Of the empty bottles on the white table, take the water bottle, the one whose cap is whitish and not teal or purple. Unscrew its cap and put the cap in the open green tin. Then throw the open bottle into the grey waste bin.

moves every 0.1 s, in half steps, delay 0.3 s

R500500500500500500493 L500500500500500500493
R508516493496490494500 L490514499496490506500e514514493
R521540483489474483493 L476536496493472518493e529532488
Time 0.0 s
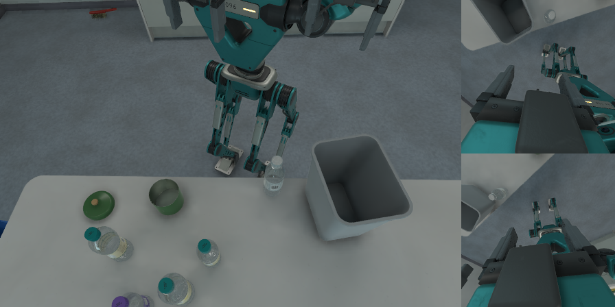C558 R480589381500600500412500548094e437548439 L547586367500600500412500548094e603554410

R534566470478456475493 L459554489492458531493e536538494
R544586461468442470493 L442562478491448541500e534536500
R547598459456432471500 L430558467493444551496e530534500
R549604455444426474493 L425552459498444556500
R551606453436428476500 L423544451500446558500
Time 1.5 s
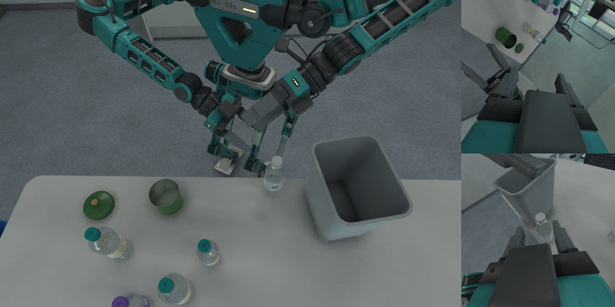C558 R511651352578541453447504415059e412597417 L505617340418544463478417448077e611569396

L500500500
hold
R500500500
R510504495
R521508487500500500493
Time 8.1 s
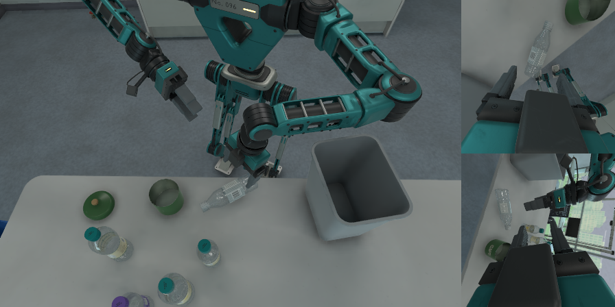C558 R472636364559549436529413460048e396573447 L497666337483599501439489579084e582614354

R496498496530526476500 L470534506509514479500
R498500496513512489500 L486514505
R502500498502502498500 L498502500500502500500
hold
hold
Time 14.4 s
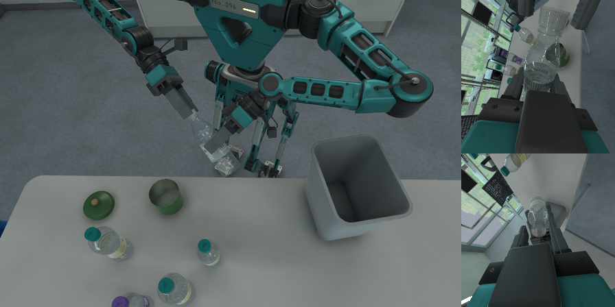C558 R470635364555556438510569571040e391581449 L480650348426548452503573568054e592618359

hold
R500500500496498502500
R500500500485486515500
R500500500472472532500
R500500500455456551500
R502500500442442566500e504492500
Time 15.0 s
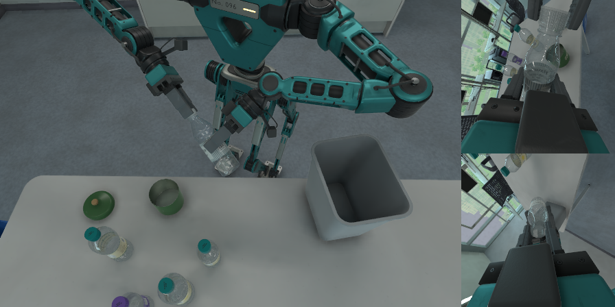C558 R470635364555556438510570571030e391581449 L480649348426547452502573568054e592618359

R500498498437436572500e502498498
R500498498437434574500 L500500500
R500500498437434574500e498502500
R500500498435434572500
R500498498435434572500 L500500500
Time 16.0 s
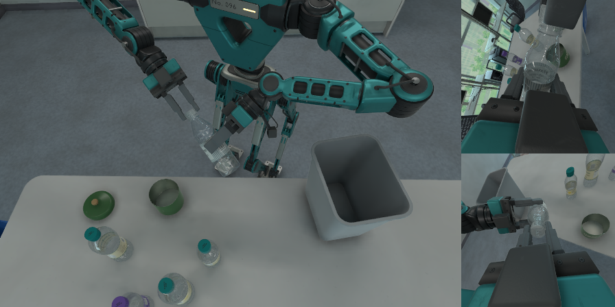C558 R470635364555556438418519445030e392579449 L480649348426547452503573568054e592618359

R500498500435434572500
R500498498435434572500e498504498 L500500500
R500500498435434572500
R500500498435434572500e498504500
R500500500435434572500e498506500
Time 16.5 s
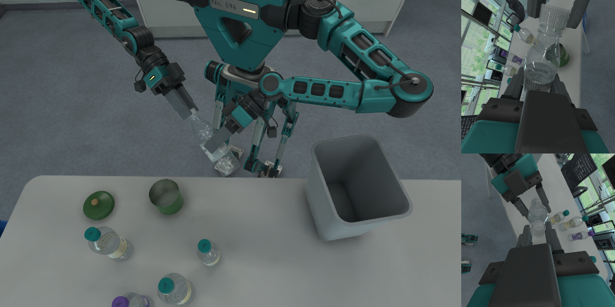C558 R470635364555556438481436426030e392579449 L480649348426547452503573568054e592619359

R500498500435434572500 L500500500
R500500500435434572500e514476499
R502500498437436572500
R502498498437436572500
R500498500435434572500
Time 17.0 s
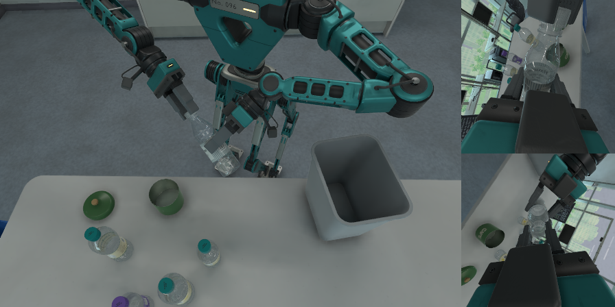C558 R470635364555556438565425490030e392579449 L480650348426548452503573568054e592618359

R500500500437434572500
R500500498438436570500 L500500500
R500498498438438570500
R500500500438438570500
R498500500440438568500
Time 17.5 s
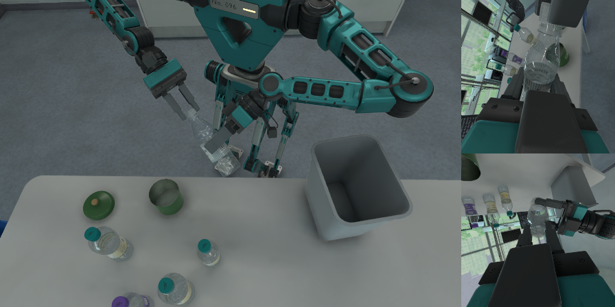C558 R470635364555556437576497564030e398569448 L480650348426548452503573568054e593619359

R500500498440438568500 L502500500
R502500498438438570500
R500500500438438570500 L500502500
R498500500440438568500
R500500498440438568500
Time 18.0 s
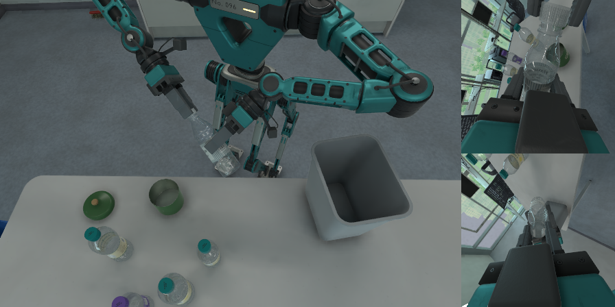C558 R470635364555556438507571570030e402565448 L480650348426548452502573568054e593618359

R500500498438438570500
R500498500438438570500 L500500500500502500500
R500498500438438568500 L502502500
R500498498438438568500 L502502498
R498500498442444564500 L504504498
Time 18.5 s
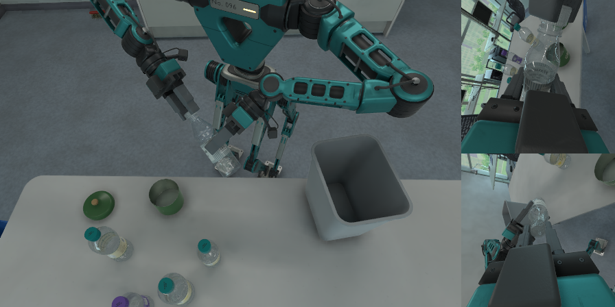C558 R470635364555556438431572504030e402565448 L480650348426548452502573569054e593619359

R500500500453454551500 L504504498
R500500502470468536500 L504502498
R498500500485486517500e506492500
R500500500 L500500498
hold
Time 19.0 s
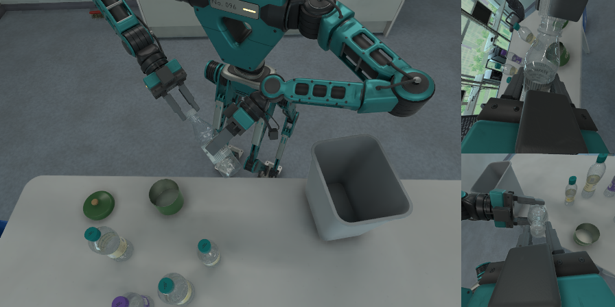C558 R470635364555555437420512441030e402565448 L481650347426548453503573569054e594619360

hold
R494496504 L504504496
R491494509502500500500 L511508487502498502500
R482502505506508502500 L524506472510490503500
R476514496512516503500 L539498457522476507500
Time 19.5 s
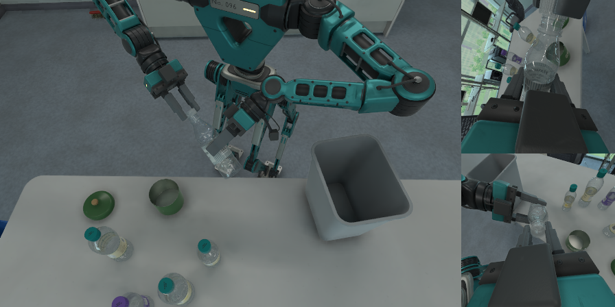C558 R470635364555555437426497433030e403564448 L481651347426548453503573569054e594618360

R477532481522522505500e535476478 L560478444537456510500
R476550468530528504500e517510459 L576458435549436513500
R477564457534530504500e498546442 L588444436553420517500
R479572451538530503500e490568435 L600438441553410519500
R479574449540532503500e497578430 L609438449545404519500
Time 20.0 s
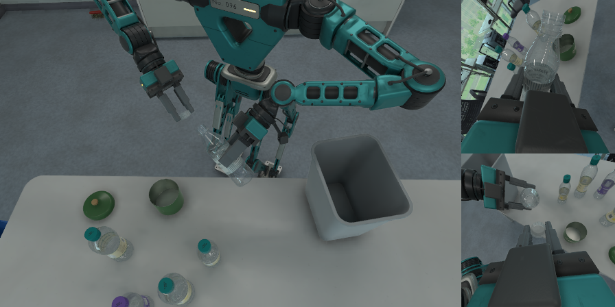C558 R465638363547563438419502441030e405562448 L490650338433552448485560579054e600616364

R479576447540532505500e509580427 L617442456537400518500
R477574449539534507500e529566428 L622450468525402518500
R473572450539536509500e550552431 L629456478517404519500
R465568450537536512500e560550434 L633468485509410519500
R459564453535536512500 L634476493501418520500
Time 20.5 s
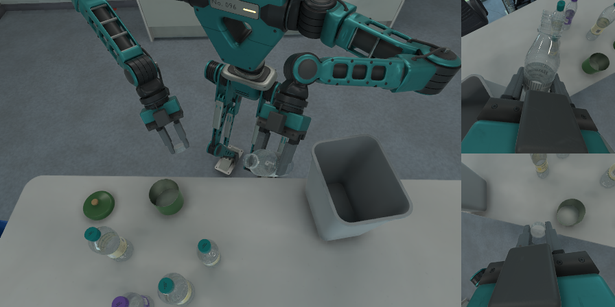C558 R459657350528584454406515470030e405580430 L518634323473571435417517553054e604609368

R453550461529534512500 L630486501497428518500
R454536469523530513500 L621496508495440514500
R456524477517524511500e536548474 L599502510495456510500
R463518482511518509500e525542482 L573504509495470508500
R475508490504512506500 L538502505496484504500
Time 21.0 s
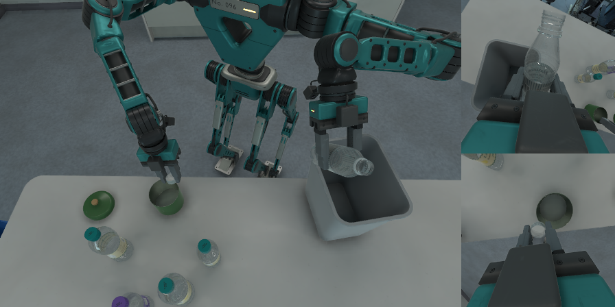C558 R449675337508598480401510508030e420595412 L554626320512575435403496477054e613608377

hold
L500502500
R500500500
R500504500 L500500500
R500518500
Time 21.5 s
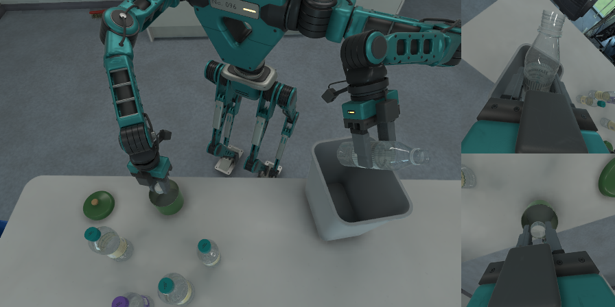C558 R442679333499599489403502523030e426604408 L570626322523574437412488454054e620609387

R500536500
R500552500
R500562500
R500562498
R500554498
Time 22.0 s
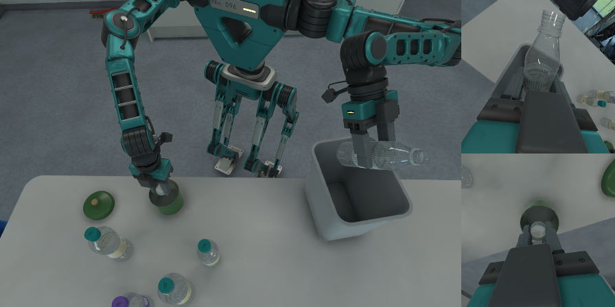C558 R442683333499599489403502523030e427606408 L570626322523574437412488454054e620609387

R500540500e504536502
R500528500498498502510e502524502
R498516500498500502507
R500504500500500500500
R500500500
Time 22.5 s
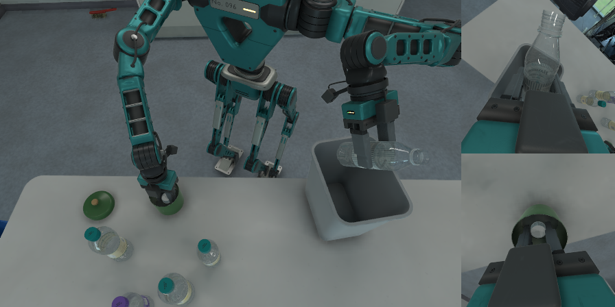C558 R442698333499599489403502523030e429617407 L570626322523574437412488454054e620609387

hold
hold
hold
R500476500 L500520500
R500452500 L498542500
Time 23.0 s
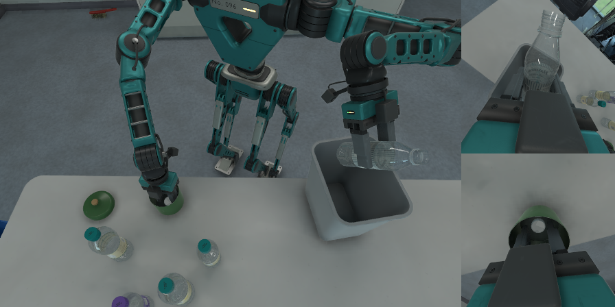C558 R442700333499599489403502523037e430619407 L570626322523574437412488454054e620609387

R498430500 L500558500
R500420502 L500568500
R500416504 L500572500
R502420504 L500566500502500500500
R500434502 L500554500
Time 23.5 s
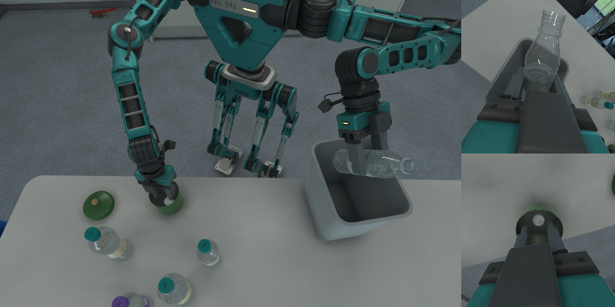C558 R441689333499599488403501523037e427612408 L570636322523574437412489454054e621609389

R500450502 L500540500500500500526
R498474502 L500522502
R500492500
hold
hold
